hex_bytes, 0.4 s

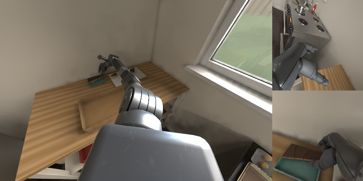R -327 503 722, -46 84 -28, -52 0 85, 28, tips 15 18 124, 15 77 125, 6 44 74, -10 41 65, -22 40 58. L -438 257 -55, -34 36 87, 91 -12 41, 96, tips 15 12 123, 21 -106 124, 4 -106 125, -13 -107 122, -28 -104 102. Base. Head -82 45. Camera 558, 2 71 70, 100 -3 0

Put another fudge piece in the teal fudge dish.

5CE6A857F8647F975AB3D8057F18008008008008007FF80F8007F481380A7FF8108008047FE800800800000800800800800800800800800800800800800800800800800800800800800
